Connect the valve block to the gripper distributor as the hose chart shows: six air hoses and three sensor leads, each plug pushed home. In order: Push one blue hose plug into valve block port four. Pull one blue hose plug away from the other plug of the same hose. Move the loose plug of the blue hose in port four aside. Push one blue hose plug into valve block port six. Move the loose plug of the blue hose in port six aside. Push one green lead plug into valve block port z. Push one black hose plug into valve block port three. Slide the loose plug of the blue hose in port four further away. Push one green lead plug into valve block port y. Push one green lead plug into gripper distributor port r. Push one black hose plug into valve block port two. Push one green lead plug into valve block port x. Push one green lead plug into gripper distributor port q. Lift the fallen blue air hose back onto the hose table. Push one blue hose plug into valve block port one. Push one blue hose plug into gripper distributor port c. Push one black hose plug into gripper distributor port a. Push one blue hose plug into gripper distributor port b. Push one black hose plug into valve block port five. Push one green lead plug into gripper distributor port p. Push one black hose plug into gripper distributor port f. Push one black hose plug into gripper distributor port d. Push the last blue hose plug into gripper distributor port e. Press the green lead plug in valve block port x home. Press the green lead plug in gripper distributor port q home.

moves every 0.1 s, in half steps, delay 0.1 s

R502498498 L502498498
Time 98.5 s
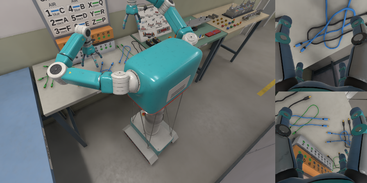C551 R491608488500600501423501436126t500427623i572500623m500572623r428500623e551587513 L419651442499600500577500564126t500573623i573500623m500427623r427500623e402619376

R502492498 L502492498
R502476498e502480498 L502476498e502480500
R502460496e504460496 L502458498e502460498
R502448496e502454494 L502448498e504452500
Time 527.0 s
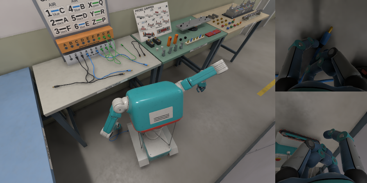C551 R670773470510596473513472405000t500518595i515500623m500484567r485500623e655663440 L445893423507595530521469593000t500482595i515500623m500516567r485500623e436785364

hold
L500500502
hold
hold
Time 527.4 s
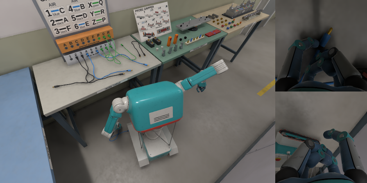C551 R670773470510596473513472405000t500518595i515500623m500484567r485500623e655663440 L445894424507595531520469593000t500482595i515500623m500516567r485500623e437785365

hold
L500500500
L500504500
L502508500
L502510500
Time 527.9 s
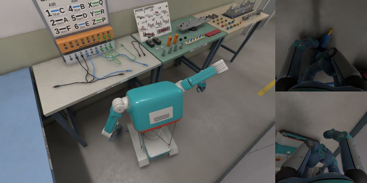C551 R670773470510596473513472405000t500518595i515500623m500484567r485500623e655663440 L445895424507595531520469593000t500482595i515500623m500516567r485500623e437786366

L500498500i500500501
Li500500502r501500501
L500498500i500500502
hold
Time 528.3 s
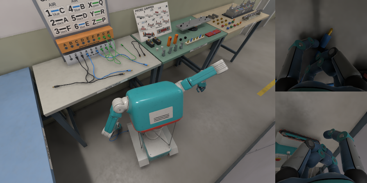C551 R670773470510596473513472405000t500518595i515500623m500484567r485500623e655663440 L445895424507595531520469593000t500482595i514500623m500516566r485500623e437786366

Li502500501
hold
L502500500i504500500
L502502500i505500500
Li505500499r499500500
L500502500r498500500
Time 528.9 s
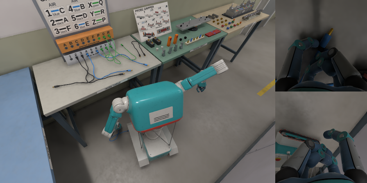C551 R670773470510596473513472405000t500518595i515500623m500484567r485500623e655663440 L445895424507595531520469593000t500482595i516500623m500516567r486500623e437786366

Li502500501r497500500
Li500500502r496500501
Li495500501r495500501
Li493500500r495500502
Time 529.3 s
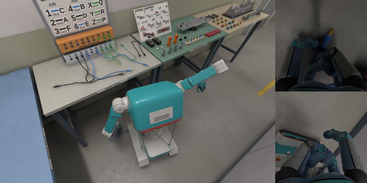C551 R670773470510596473513472405000t500518595i515500623m500484567r485500623e655663440 L445895424507595531521469593000t500482595i515500622m500516567r484500623e437786366

L502504498i493500500r496500502
hold
L506506498i502500500r503500500
Li505500500r506500500
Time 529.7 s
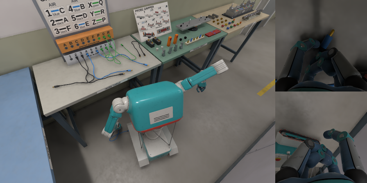C551 R670773470510596473513472405000t500518595i515500623m500484567r485500623e655663440 L444895424506595531521468593000t500482595i513500623m500516567r482500623e437786366

Li507500500r508500499
Li506500500r508500499
Li503500500
Li490500498r512500495
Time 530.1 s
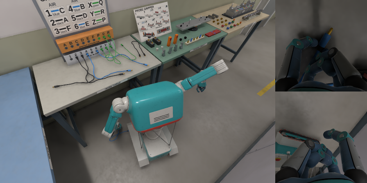C551 R670773470510596473513472405000t500518595i515500623m500484567r485500623e655663440 L446895424507595531520468593000t500482595i519500622m500516567r488500623e437786366

Lr512500494
Lr511500494
Li495500499r506500497
Li496500499r507500496
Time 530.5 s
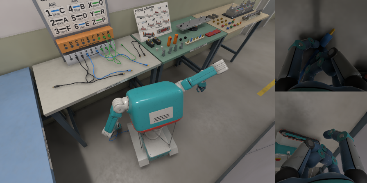C551 R670773470510596473513472405000t500518595i515500623m500484566r485500623e655663440 L444895425506595531521468593000t500482595i514500622m500516567r495500620e437786366

hold
Li497500500r508500496
hold
Lr508500495
